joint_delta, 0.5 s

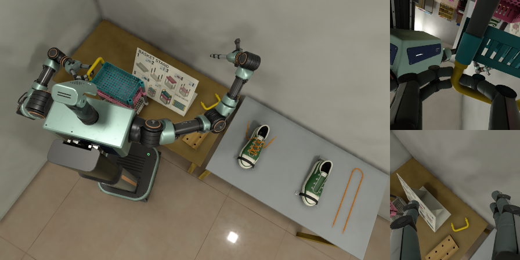R joints 51 54 80 77 -101 65, 592 -473 487, 54 40 -74, 51 -86 -10, 126, tips 0 -75 146, 12 73 147, -12 73 147. L joints -2 39 105 138 -100 -153, 327 187 357, -35 -93 11, 89 -36 -27, 6, tips 0 14 128, 12 -9 131, -12 -10 131. Torso joints 722. Base. Camera -190 -392 1607, 29 -2 -96, 24 -97 9

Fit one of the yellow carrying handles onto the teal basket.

R415530556496544579475t500516499i500483499m500483499 L496502503499503503505t500503501i500497501m500497500 B500500500
